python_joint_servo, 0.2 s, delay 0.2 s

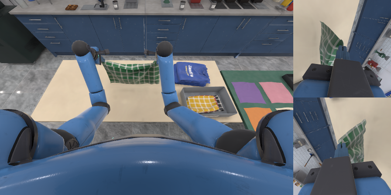R joints -17 33 108 -10 -105 101, 652 -82 375, 59 -1 -81, -81 1 -59, 2. L joints 13 32 109 8 -105 82, 654 318 374, 59 0 -81, 81 0 59, 2. Torso joints 756. Base. Head 0 62. Camera 96 5 863, 47 0 -88, 0 -100 0
right.servo_j([-0.291, 0.570, 1.879, -0.182, -1.835, 1.767])
right.gripper.move(0.002)
left.servo_j([0.221, 0.560, 1.901, 0.135, -1.839, 1.425])
left.gripper.move(0.002)
torso.move(0.756)
base.move(0.000, 0.000, 0.000)
head.move(0.002, 1.083)

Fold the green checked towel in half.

right.servo_j([-0.295, 0.573, 1.873, -0.187, -1.833, 1.769])
right.gripper.move(0.004)
left.servo_j([0.226, 0.560, 1.896, 0.139, -1.835, 1.424])
left.gripper.move(0.000)
base.move(0.000, -0.001, -0.001)
